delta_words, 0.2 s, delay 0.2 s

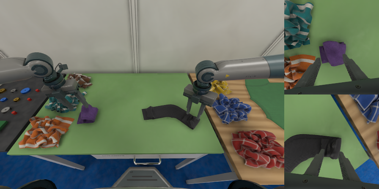R 280 498 302, 13 98 -13, 70 -18 -69, 45. L -340 467 330, 8 100 1, 99 -8 14, 70. Base. Head 0 48. Camera 1371, 0 75 67, 100 0 0

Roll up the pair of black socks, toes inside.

R right 33 down 10 near 30 tipaway 12 tipleft 12 close 3 L right 1 up 1 near 1 tipaway 0 B500500500
